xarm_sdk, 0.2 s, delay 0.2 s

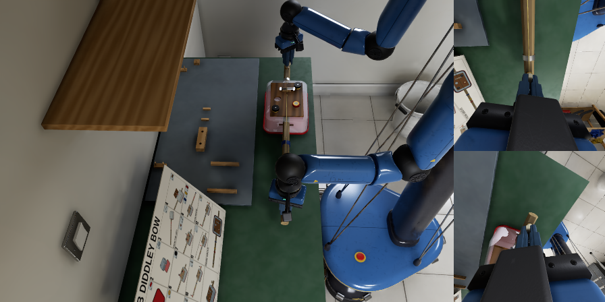R 425 -378 100, 0 0 -100, -84 -55 0, 7. L 441 276 98, 1 -1 -100, -97 23 -1, 7. Base. Camera 493 830 1142, 11 -59 -80, -99 -8 -8
right.set_servo_cartesian([424.9, -378.2, 100.2, -179.8, 0.0, -56.6])
right.set_gripper_position(60)
left.set_servo_cartesian([440.9, 275.8, 98.0, -179.6, -0.4, -103.0])
left.set_gripper_position(60)
base.move(0.0, 0.0, 0.0)

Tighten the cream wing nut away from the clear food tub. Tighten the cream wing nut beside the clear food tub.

right.set_servo_cartesian([425.3, -377.1, 96.8, -180.1, -0.3, -65.9])
right.set_gripper_position(1)
left.set_servo_cartesian([440.2, 275.6, 94.7, -180.6, 0.5, -112.4])
left.set_gripper_position(2)
